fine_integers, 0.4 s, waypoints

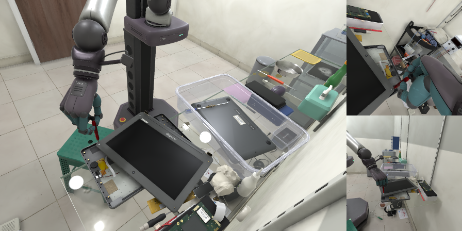R 510 -566 95, 11 3 -99, 60 -80 4, 1, tips 18 35 106, 19 55 108, 7 45 63, -11 44 56, -22 42 51. Camera 878 -664 503, -48 53 -70, 65 75 12
50986,-56633,9454,29649,10035,1841,74,1817,3455,10631,1879,5525,10761,669,4534,6298,-1059,4352,5599,-2210,4218,5132

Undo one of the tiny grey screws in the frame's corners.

50998,-56729,9319,27745,14853,1904,0,1892,4032,10376,1968,5029,10521,670,4537,6292,-1078,4372,5562,-2167,4216,5136
